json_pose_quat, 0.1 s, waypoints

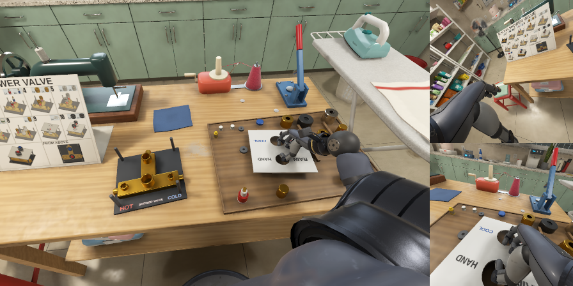R 377 -452 32, 24 41 -88, 86 -51 0, 21, tips 17 22 107, 17 70 108, 6 45 63, -10 43 56, -22 42 51. L 291 466 314, 0 0 -100, -98 -18 0, 96, tips 15 12 123, 21 -106 124, 4 -106 125, -13 -107 122, -28 -104 102. Base. Head -30 50. Camera 117 -39 593, 56 -32 -77, -50 -87 0
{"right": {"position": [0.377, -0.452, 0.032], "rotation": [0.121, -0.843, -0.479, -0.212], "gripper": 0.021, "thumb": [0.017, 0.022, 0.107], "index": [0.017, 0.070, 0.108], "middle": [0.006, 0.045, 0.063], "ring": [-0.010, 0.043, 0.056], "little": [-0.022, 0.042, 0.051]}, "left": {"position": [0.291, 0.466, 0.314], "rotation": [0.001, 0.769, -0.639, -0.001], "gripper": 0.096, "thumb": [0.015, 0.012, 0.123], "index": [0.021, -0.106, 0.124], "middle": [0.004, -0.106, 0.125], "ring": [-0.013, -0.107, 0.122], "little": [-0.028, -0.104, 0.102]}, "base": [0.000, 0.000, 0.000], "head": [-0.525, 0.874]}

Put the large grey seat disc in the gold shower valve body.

{"right": {"position": [0.375, -0.460, 0.032], "rotation": [0.133, -0.815, -0.526, -0.203], "gripper": 0.006, "thumb": [0.017, 0.033, 0.103], "index": [0.019, 0.056, 0.102]}, "left": {"rotation": [-0.001, 0.767, -0.642, 0.001]}, "base": [0.000, 0.000, -0.001], "head": [-0.518, 0.874]}
